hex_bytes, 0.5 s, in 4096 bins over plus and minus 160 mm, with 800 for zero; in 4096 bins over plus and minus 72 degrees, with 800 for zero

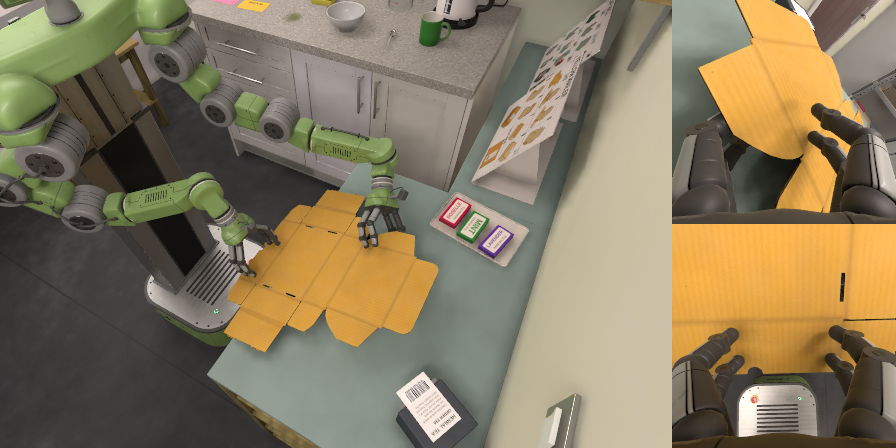R -251 977 604, 44 87 -24, -48 0 -88, 100, tips 18 -58 147, 18 58 146, -18 58 147, -18 -58 146. L 89 916 600, -5 45 -89, -79 -56 -24, 59, tips 18 38 147, 18 -38 146, -18 -38 147, -18 38 146. Base. Camera 976, -3 81 59, 100 4 0

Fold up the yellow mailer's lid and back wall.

A2A7826777F888A7FC342800800800800800800800800800800800800800805804800800800876800800800800800800800800800800800800800800800
